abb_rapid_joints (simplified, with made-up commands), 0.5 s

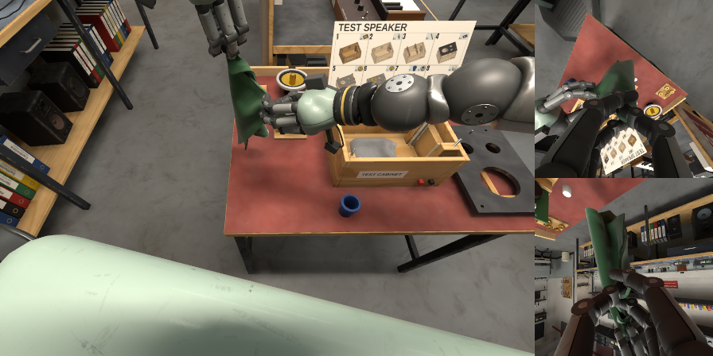R joints 106 42 -106 128 -17 -9 10, 477 93 1080, 27 85 -45, -96 29 -2, 0, tips 0 -5 144, 23 -11 141, 0 12 149, -23 -9 142. L joints 151 35 -122 108 -71 40 25, 502 178 1184, 17 -11 -98, 70 71 4, 0, tips 0 2 143, 23 10 141, 0 -12 149, -23 5 142. Torso joints 692. Base. Camera 122 16 1404, 52 12 -85, 23 -97 0
T_ROB_R: MoveAbsJ [106.2,41.6,-106.4,127.9,-16.6,-8.6,10.0], v10, fine, tool0;
T_ROB_R: g_MoveTo 0.0;
T_ROB_R: Set_thumb [0.0,-4.8,143.7];
T_ROB_R: Set_index [23.0,-10.5,141.3];
T_ROB_R: Set_middle [0.0,11.8,149.0];
T_ROB_R: Set_ring [-23.0,-8.9,141.8];
T_ROB_L: MoveAbsJ [151.2,35.4,-122.5,108.3,-71.3,40.5,25.1], v10, fine, tool0;
T_ROB_L: g_MoveTo 0.0;
T_ROB_L: Set_thumb [0.0,2.4,142.8];
T_ROB_L: Set_index [23.0,9.8,141.2];
T_ROB_L: Set_middle [0.0,-12.0,148.9];
T_ROB_L: Set_ring [-23.0,5.0,141.9];
Set_torso [691.7];
Set_base [0.0,0.0,0.0];

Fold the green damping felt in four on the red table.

T_ROB_R: MoveAbsJ [114.6,41.3,-107.3,124.1,-25.9,7.4,12.2], v80, fine, tool0;
T_ROB_R: Set_thumb [0.0,12.4,133.6];
T_ROB_R: Set_index [23.0,-11.2,140.4];
T_ROB_R: Set_middle [0.0,-8.1,140.9];
T_ROB_R: Set_ring [-23.0,-9.8,141.3];
T_ROB_L: MoveAbsJ [151.2,36.5,-124.1,110.2,-69.4,43.4,16.5], v50, fine, tool0;
T_ROB_L: Set_thumb [0.0,-13.0,133.3];
T_ROB_L: Set_index [23.0,10.0,140.9];
T_ROB_L: Set_middle [0.0,6.4,141.7];
T_ROB_L: Set_ring [-23.0,5.0,141.6];
